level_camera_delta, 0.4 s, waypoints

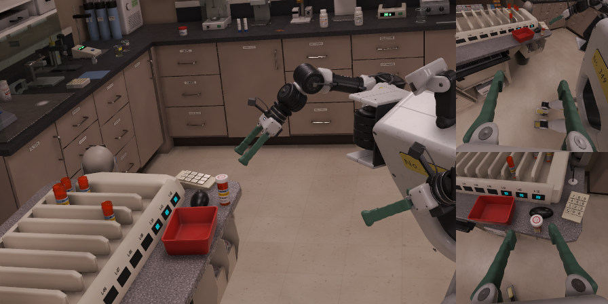R -53 855 1980, -72 68 -10, -14 0 99, 76. L 271 695 1244, -48 54 69, 82 0 57, 124. Camera 1030, -5 39 92, 99 12 0

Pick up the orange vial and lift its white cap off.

R493520503500504500500 L500500500
